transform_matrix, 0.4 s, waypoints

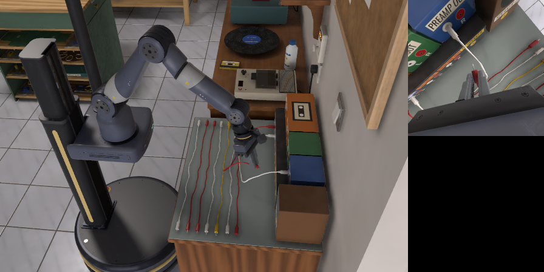R 619 -161 131, 28 -13 -95, -40 -92 1, 12. Base. Camera 614 -1123 1154, -13 72 -68, 99 13 -5
matrix: 0.871 -0.403 0.280 0.619 -0.381 -0.915 -0.132 -0.161 0.310 0.008 -0.951 0.131; gripper: 0.012
base: 0.000 0.000 0.000

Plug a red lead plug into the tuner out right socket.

matrix: 0.951 -0.009 0.308 0.687 -0.009 -1.000 0.000 -0.098 0.308 -0.003 -0.951 0.131; gripper: 0.000
